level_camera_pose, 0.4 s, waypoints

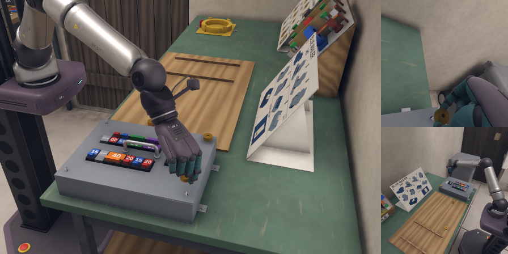R -5 545 606, 0 100 0, 61 0 -79, 11, tips 15 29 124, 15 64 126, 7 46 63, -10 43 55, -22 42 51. Base. Camera 672, 0 56 83, 100 -1 0
R499636401500600500561500421011t500500500i500500500m500500500r500500500l500500500 B500500500

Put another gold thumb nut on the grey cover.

R499637399500600499557499418000t501511497i502489496m500499501
